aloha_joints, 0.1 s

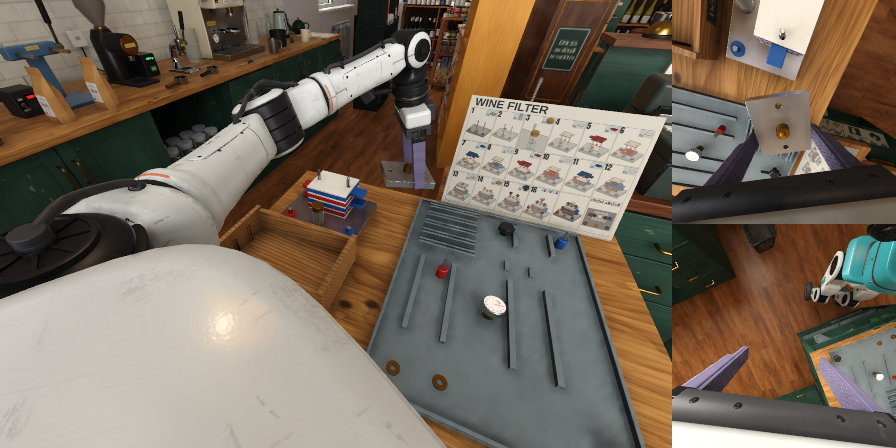R joints 169 54 -141 83 126 -115 17, 362 -419 419, 0 0 -100, 0 100 0, 128. L joints 86 46 -67 50 81 -93 -32, 617 435 156, 18 -12 -98, 57 82 0, 94. Torso joints 389. Base. Head 54 41. Camera 120 69 505, 44 61 -66, 81 -59 0
[1.497, 0.808, -1.161, 0.871, 1.416, -1.623, -0.566, 0.73, 2.954, 0.934, -2.466, 1.445, 2.202, -2.006, 0.302, 1.00, 0.389, 0.000, 0.000, 0.000, 0.943, 0.721]

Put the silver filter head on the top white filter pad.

[1.502, 0.803, -1.163, 0.869, 1.413, -1.629, -0.563, 0.65, 2.958, 0.941, -2.467, 1.448, 2.199, -2.005, 0.301, 1.00, 0.389, 0.000, 0.000, 0.047, 0.942, 0.721]
